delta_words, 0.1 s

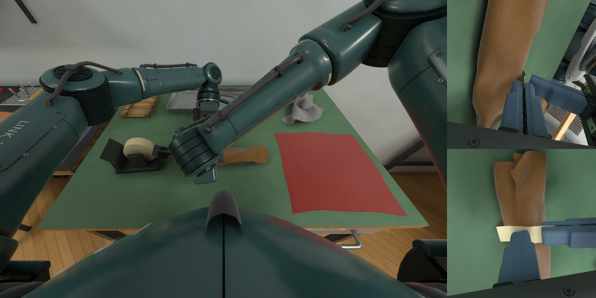R -43 365 267, 0 84 55, -13 -54 83, 0. L -44 359 306, 0 66 -75, 11 -75 -65, 1. Base. Head 0 50. Camera 1228, 0 77 64, 100 0 0

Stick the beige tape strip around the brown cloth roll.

R down 2 L right 0 tipaway 0 close 1 B500500500 E501500
